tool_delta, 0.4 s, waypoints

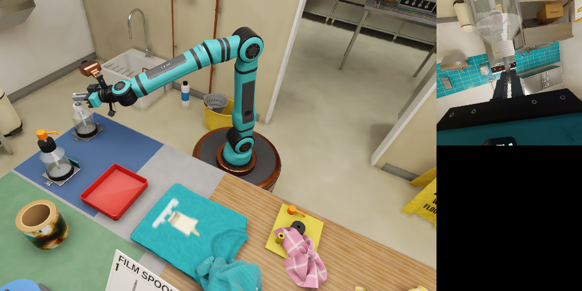R -531 715 931, -96 26 12, -12 0 -99, 8. Base. Camera 917, 7 71 70, 100 -9 0

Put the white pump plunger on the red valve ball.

R502500500500500500492 B500499500
